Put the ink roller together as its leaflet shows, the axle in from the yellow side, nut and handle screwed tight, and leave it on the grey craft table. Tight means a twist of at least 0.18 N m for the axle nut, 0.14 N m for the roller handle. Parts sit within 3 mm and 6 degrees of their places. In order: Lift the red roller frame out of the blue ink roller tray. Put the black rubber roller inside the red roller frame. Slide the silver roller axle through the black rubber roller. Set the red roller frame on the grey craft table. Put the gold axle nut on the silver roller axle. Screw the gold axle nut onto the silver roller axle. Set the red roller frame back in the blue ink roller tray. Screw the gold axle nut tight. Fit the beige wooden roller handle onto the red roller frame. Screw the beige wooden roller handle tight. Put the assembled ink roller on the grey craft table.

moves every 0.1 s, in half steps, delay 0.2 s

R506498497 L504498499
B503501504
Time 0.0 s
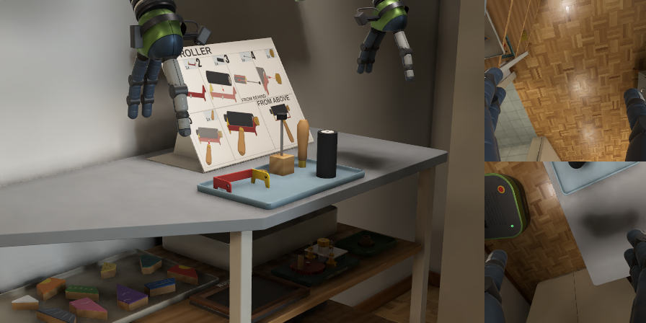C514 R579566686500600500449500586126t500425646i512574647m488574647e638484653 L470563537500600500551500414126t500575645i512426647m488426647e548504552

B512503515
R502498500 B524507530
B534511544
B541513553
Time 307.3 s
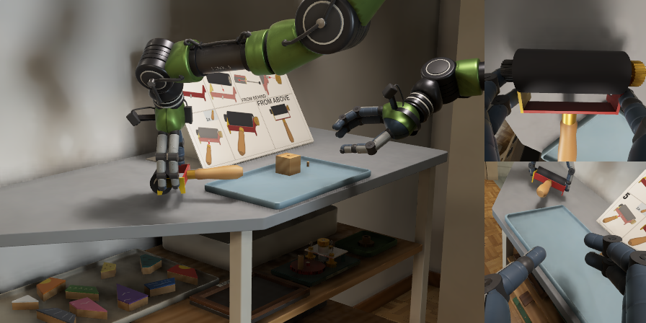C514 R553595649407536507489455589042t500470646i512529647m488529646e680543629 L464611632502600500511499599109t500567646i512434647m488447647e536530578

L477514488
L486512492
L493508497
L500504500t500475504i500520503
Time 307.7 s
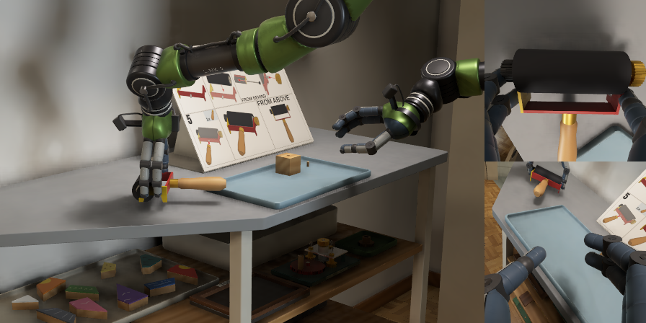C514 R553595649407536507489455589042t500470646i512529647m488529646e680543629 L458614630498600500511500599109t500567646i512434647m488447647e531527579

L502498500
hold
hold
hold
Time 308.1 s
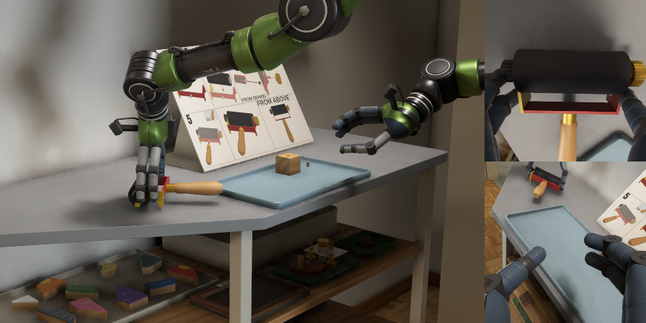C514 R553595649407536507489455589042t500470646i512529647m488529646e680543629 L457615630498600500511500599109t500567646i512434647m488447647e530526579

hold
hold
hold
hold
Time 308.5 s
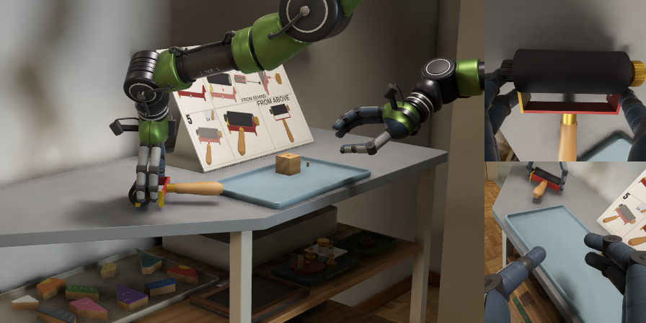C514 R553595649407536507489455589042t500470646i512529647m488529646e680543629 L457615630498600500511500599109t500567646i512434647m488447647e530526579

L502500500500498502500
L504504499
L504508499
L504508499500500502500
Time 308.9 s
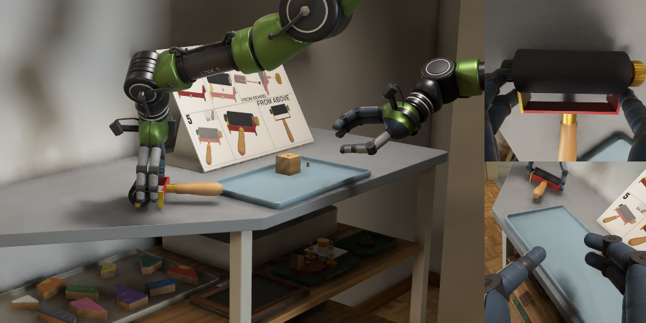C514 R553595649407536507489455589042t500470646i512529647m488529646e680543629 L457616630497600500510500600109t500567646i512434647m488447647e530527579

L502508500
hold
L504494499
hold
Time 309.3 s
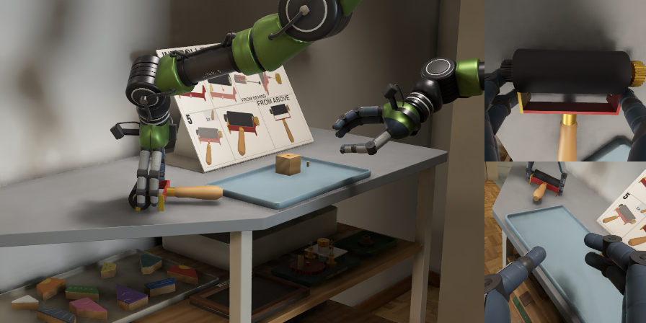C514 R553595649407536507489455589042t500470646i512529647m488529646e680543629 L457617630496600501510500600109t500567646i512434647m488447647e530526580

hold
hold
hold
hold
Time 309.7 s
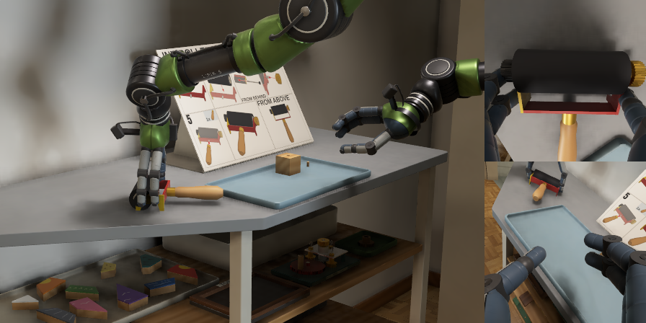C514 R553595649407536507489455589042t500470646i512529647m488529646e680543629 L458617630496600500510500600109t500567646i512434647m488447647e530527579

L502498498
hold
hold
L502498500
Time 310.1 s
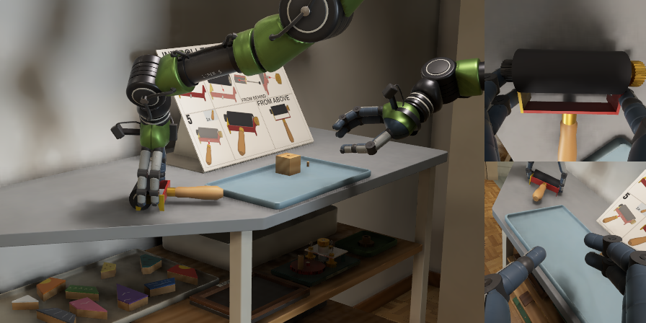C514 R553595649407536507489455589042t500470646i512529647m488529646e680543629 L458617630496600501510500600109t500567646i512434647m488447647e530526580

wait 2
L502500500t500481504i500515503m500517500
Lt500494501i500505501m500506500
Lt500501500i500499500m500499500
Lt500502500i500498500m500498500
Lt500503500i500497500m500497500
Lt500503501i500496501m500496501
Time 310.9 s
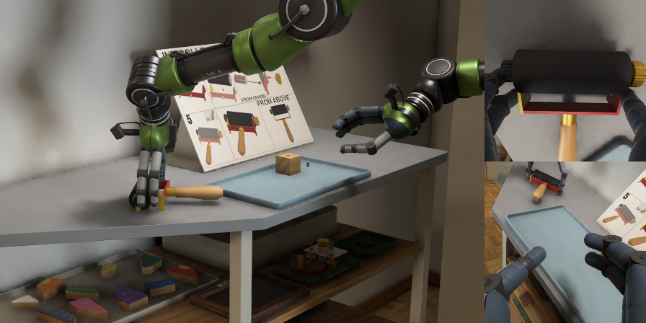C514 R553595649407536507489455589042t500470646i512529647m488529646e680543629 L457617630496600501510500600115t500570646i512431647m488445647e530526580

Lt500505500i500496500m500485500
Lm500483500
Lm500487499
Li500499500
hold
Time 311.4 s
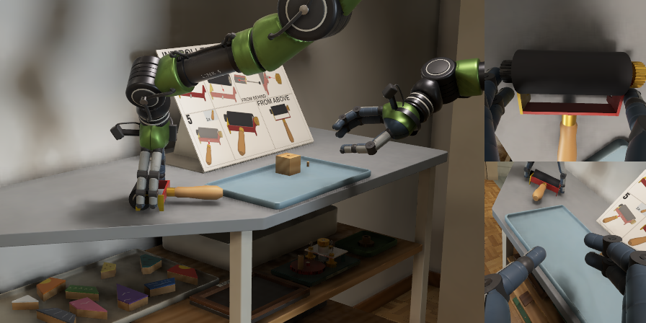C514 R553595649407536507489455589042t500470646i512529647m488529646e680543629 L457618630496600500510500600126t500575646i512427647m488429647e530526580

hold
L502496500
L504480499
L506460499
L508436497
L511420492
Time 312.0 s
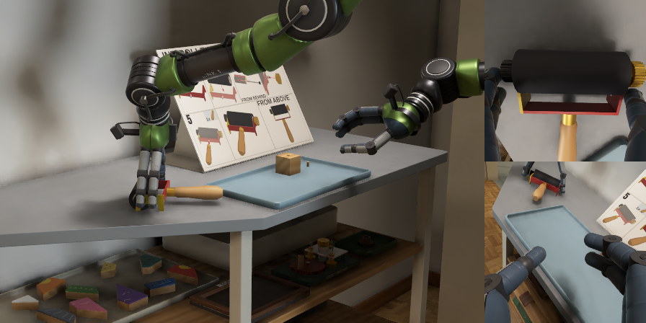C514 R553595649407536507489455589042t500470646i512529647m488529646e680543629 L457616630496600500510500600126t500575646i512426647m488426647e532528579

L521408484
L530406476
L534414472
L530426472
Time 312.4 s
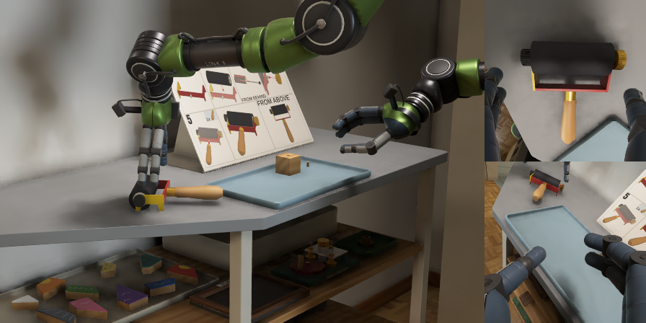C514 R553595649407536507489455589042t500470646i512529647m488529646e680543629 L460602628496600501510500600126t500575646i512426647m488426647e540534575

L525442479
L518458485
L513476492
hold
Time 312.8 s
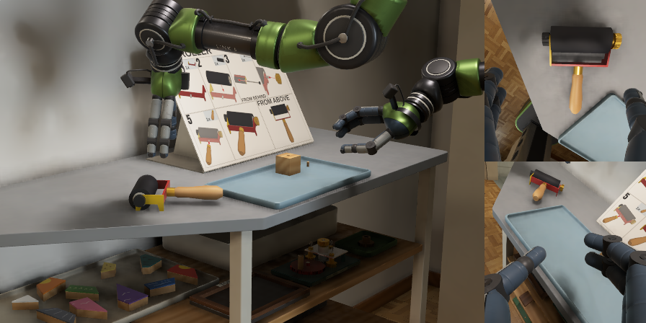C514 R553595649407536507489455589042t500470646i512529647m488529646e680543629 L465590624496600501510500600126t500575646i512426647m488426647e545537572

L504496497
hold
hold
hold
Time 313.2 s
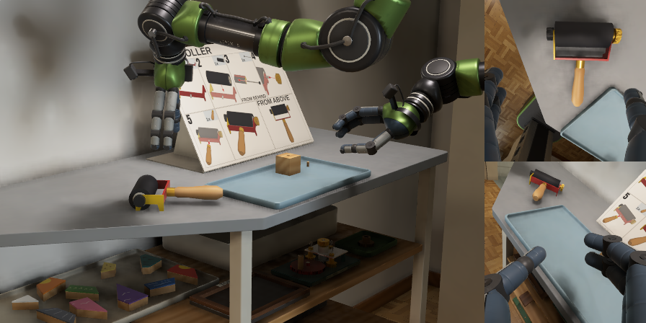C514 R553595649407536507489455589042t500470646i512529647m488529646e680543629 L465588623496600500510500600126t500575646i512426647m488426647e546537572

hold
hold
hold
hold
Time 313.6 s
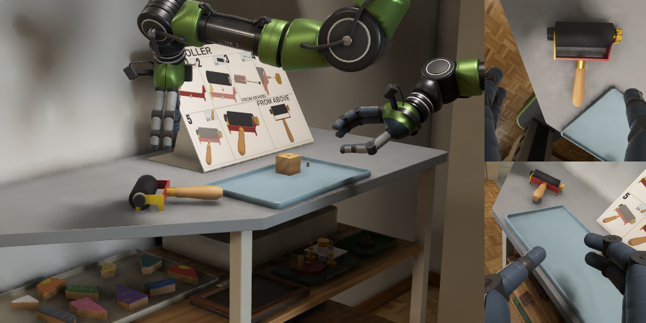C514 R553595649407536507489455589042t500470646i512529647m488529646e680543629 L465588623496600500510500600126t500575646i512426647m488426647e545537572

hold
hold
hold
hold
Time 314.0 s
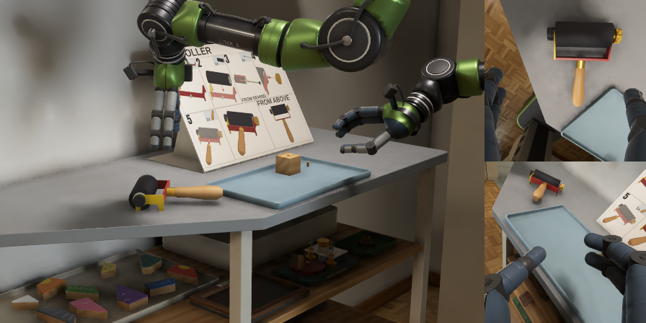C514 R553595649407536507489455589042t500470646i512529647m488529646e680543629 L465588623496600500510500600126t500575646i512426647m488426647e545537572

done
